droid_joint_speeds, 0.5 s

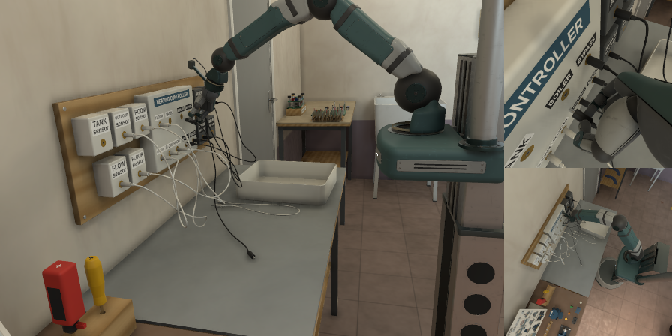R joints 9 39 80 33 90, 750 -77 340, 47 53 -70, 15 -83 -53, 2, tips 18 33 107, 18 56 109, 6 45 63. Torso joints 757. Base. Camera 173 1136 566, 28 -92 -28, -96 -28 -5

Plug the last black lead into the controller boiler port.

[0.00, 0.00, 0.00, 0.00, 0.00, 1.00, 0.000, 0.000, 0.000, 0.000, 0.000, 0.000, 0.000, 0.000, 0.002, 0.000, 0.000, 0.000, 0.000]
